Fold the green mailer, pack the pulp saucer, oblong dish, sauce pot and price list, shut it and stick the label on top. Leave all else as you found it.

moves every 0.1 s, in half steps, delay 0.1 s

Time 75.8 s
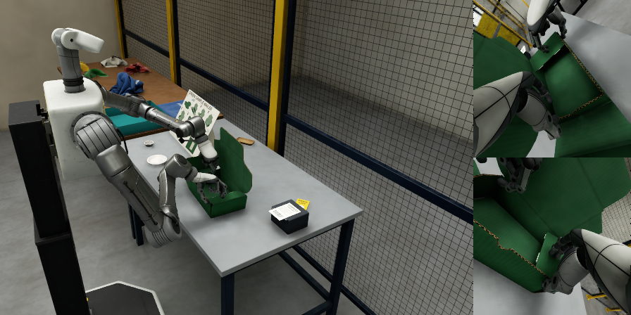C529 R479747608527595483590481540056t513517634i525590635m507589634r489546561e439721519 L470738662509597524441486579020t515477622i518428623m507453574r489456569e374676708

Rt500500499i500499500r500499504 L482398471t501496501
Rt500499500m500501501r500498504 L488436482
Rt500501500i500498500m500499501r500499503 L496474493i500499500m499500501
Rt499497500i501500500m500501501r500499503 L501496497
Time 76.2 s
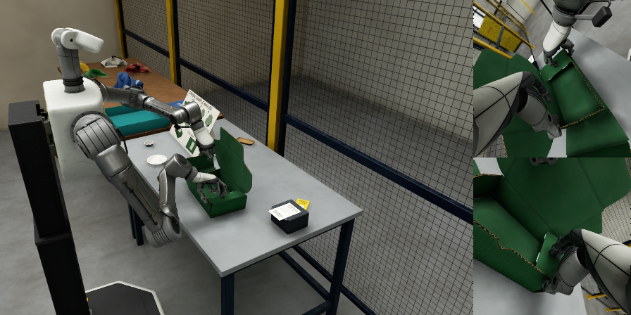C529 R479747608527595483590482540058t513516634i525590635m507589634r489544566e439721519 L468724659509597524441486579017t516473623i517427623m507453579r489457571e375669711

Rt499496500r500500503 Lm500500501
hold
Rr500499504
Rt500498500i500501500m500503502r500499503 Li500499502m500500501
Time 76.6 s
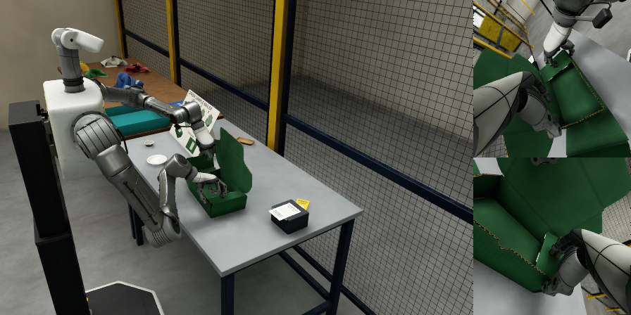C529 R479747608527595483590482540061t512512634i526590635m507589634r489544569e439721519 L468724659508597524441486579017t516473623i518426623m507453580r489457571e375669711

Lt498506506i500490508m499499512
Rm500503502 Lt496520511i502476512m498490533
Rm500504503 Lt494531510i505469509m499460549
Lt495528504i505474502m500444540
